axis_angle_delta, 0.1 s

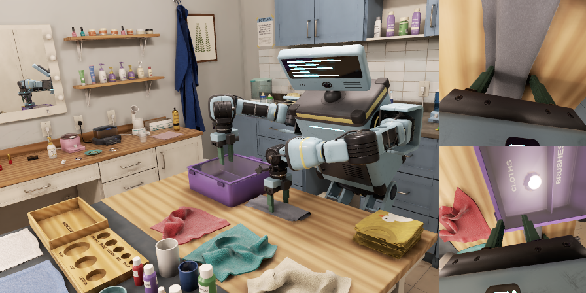R 543 -220 180, -1 0 -100, -100 -1 1, 38. L 465 -13 15, 0 0 -100, -100 0 0, 75. Base. Camera 1397 817 619, -60 -75 -27, -77 64 -7

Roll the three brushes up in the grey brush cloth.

right position: 0.0 0.0 0.0
left position: 0.0 0.0 0.0; rotation: 0.10 0.88 0.46 0.1; gripper: 7.2
base: 0.0 0.0 0.0
